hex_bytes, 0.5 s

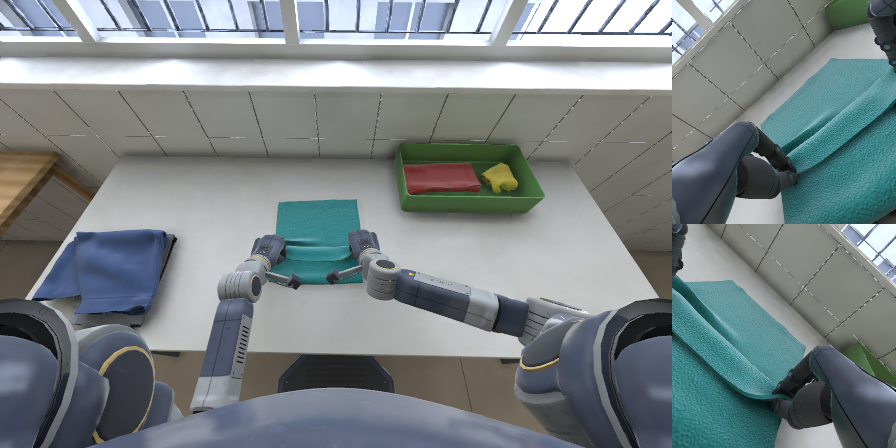R 55 679 329, -4 98 22, -19 -22 96, 0, tips 15 36 125, 21 49 125, 4 50 125, -12 47 122, -28 49 110. L -163 678 313, 2 97 22, -12 22 -97, 0, tips 18 -40 126, 21 -49 125, 9 -52 128, -12 -47 122, -28 -48 109. Base. Head 0 58. Camera 1487, 0 85 53, 100 0 0

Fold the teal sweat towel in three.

80180C76B800800800FFF8008008008008008008008008008008008008008008008047E276E800800800FFF800800800800800800800800800800800800800800800800800800800800
